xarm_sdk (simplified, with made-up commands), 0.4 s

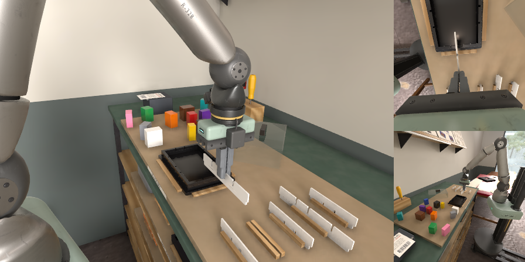R 431 -88 98, 0 0 -100, 94 -34 0, 2. Base. Camera 37 -386 401, 66 64 -39, 70 -71 1
arm.set_servo_cartesian([431.5, -87.7, 97.8, 179.9, 0.2, 70.4])
arm.set_gripper_position(16)
base.move(0.0, 0.0, 0.0)

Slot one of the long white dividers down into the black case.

arm.set_servo_cartesian([459.7, 22.2, 97.6, 180.0, 0.0, 70.4])
arm.set_gripper_position(0)
base.move(-0.2, 0.1, 0.0)
